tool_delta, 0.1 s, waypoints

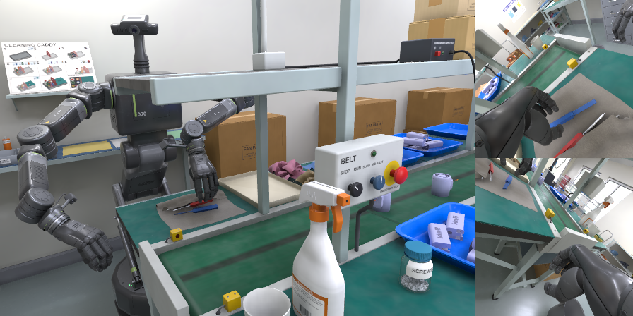R -392 488 764, 21 98 -4, 96 -21 -18, 26, tips 15 26 125, 21 67 125, 4 67 125, -13 68 121, -28 69 109. L -142 407 1006, 0 100 0, -38 0 93, 28, tips 15 -26 124, 21 -67 125, 4 -70 125, -13 -70 121, -28 -72 109. Base. Camera 461, -1 27 96, 100 5 0

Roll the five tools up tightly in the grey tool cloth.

R500500500500500500499t500500500i500501501m500500500r500500500l500500500 L500500500500500500501t500502500i500498500m500501500r500500500l500500500 B500500500
